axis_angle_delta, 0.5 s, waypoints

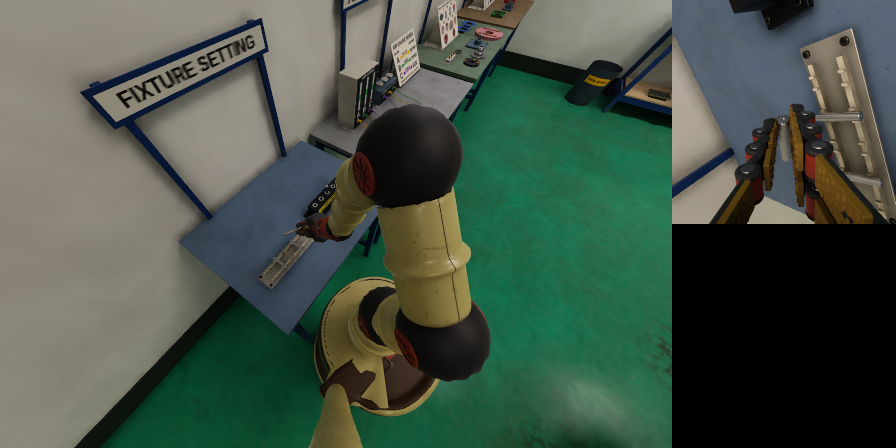R 470 -16 131, 66 17 -73, -75 9 -66, 11. Camera 29 149 889, 42 -32 -85, -60 -80 0

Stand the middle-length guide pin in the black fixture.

position: 4.3 -6.9 3.2; rotation: -0.70 -0.28 0.66 60.2; gripper: 0.0
